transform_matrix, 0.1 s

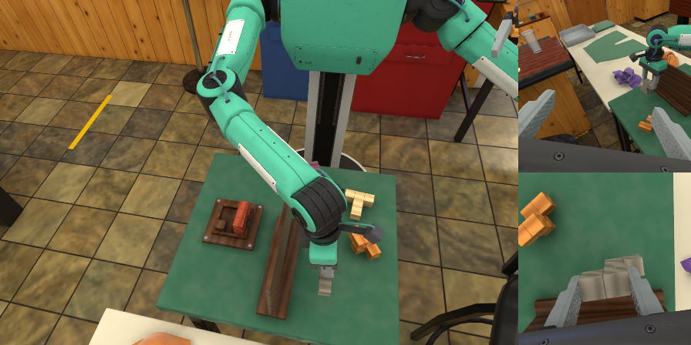R 744 52 1034, -1 18 -98, 100 7 0, 50. L 447 346 1365, 87 -34 -34, -46 -81 -36, 110. Base. Camera 1068 16 1723, -60 -18 -78, -22 97 -6
right matrix: -0.065 0.998 -0.010 0.744 0.982 0.066 0.175 0.052 0.176 0.001 -0.984 1.034; gripper: 0.050
left matrix: 0.153 -0.459 0.875 0.447 -0.470 -0.813 -0.345 0.346 0.869 -0.359 -0.340 1.365; gripper: 0.110
base: 0.000 0.000 0.000

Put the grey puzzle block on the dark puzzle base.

right matrix: 0.107 0.994 0.019 0.745 0.979 -0.108 0.173 0.051 0.174 0.000 -0.985 1.085; gripper: 0.040
left matrix: 0.152 -0.459 0.875 0.447 -0.471 -0.812 -0.344 0.346 0.869 -0.360 -0.340 1.365
